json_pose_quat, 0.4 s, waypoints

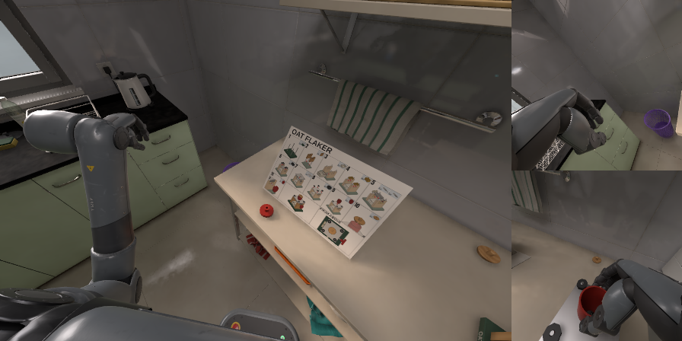R 157 -613 186, 20 35 -91, 81 -58 -5, 51, tips 18 5 124, 26 73 125, 6 73 125, -14 43 56. L 499 421 317, 32 10 -94, -91 -24 -34, 14, tips 16 -31 123, 25 -62 124, 6 -62 124, -13 -40 66. Base. Camera 128 14 649, 68 11 -73, 16 -99 0
{"right": {"position": [0.157, -0.613, 0.186], "rotation": [0.114, -0.872, -0.444, -0.173], "gripper": 0.051, "thumb": [0.018, 0.005, 0.124], "index": [0.026, 0.073, 0.125], "middle": [0.006, 0.073, 0.125], "ring": [-0.014, 0.043, 0.056]}, "left": {"position": [0.499, 0.421, 0.317], "rotation": [0.141, -0.780, 0.601, -0.100], "gripper": 0.014, "thumb": [0.016, -0.031, 0.123], "index": [0.025, -0.062, 0.124], "middle": [0.006, -0.062, 0.124], "ring": [-0.013, -0.040, 0.066]}, "base": [0.000, 0.000, 0.000]}

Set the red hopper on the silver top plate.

{"right": {"position": [0.152, -0.609, 0.184], "rotation": [0.086, -0.869, -0.450, -0.189], "gripper": 0.037, "thumb": [0.017, 0.022, 0.123], "index": [0.026, 0.067, 0.123], "middle": [0.006, 0.067, 0.123], "ring": [-0.013, 0.043, 0.056]}, "left": {"position": [0.500, 0.420, 0.317]}}
